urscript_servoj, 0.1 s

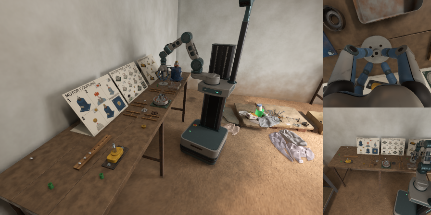R joints 87 -10 20 113 0 47 -35, 152 -515 65, 0 0 -100, 75 -67 0, 39, tips 0 -29 157, 29 0 158, 0 29 157, -30 0 157. Torso joints 567. Base. Camera 1525 419 617, -72 -50 -49, -57 82 -1
servoj([1.5154, -0.1792, 0.3418, 1.9709, 0.0024, 0.8245, -0.6099])
rq_move(192)
set_thumb([0.000, -0.029, 0.157])
set_index([0.029, 0.000, 0.158])
set_middle([0.000, 0.029, 0.157])
set_ring([-0.030, 0.000, 0.157])
set_torso([0.567])
set_base([0.000, 0.000, 0.0000])

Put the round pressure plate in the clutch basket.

servoj([1.4883, -0.1381, 0.3578, 1.9766, 0.0032, 0.8031, -0.4500])
set_middle([0.000, 0.030, 0.158])
set_ring([-0.029, 0.000, 0.158])
set_base([0.000, 0.000, -0.0004])
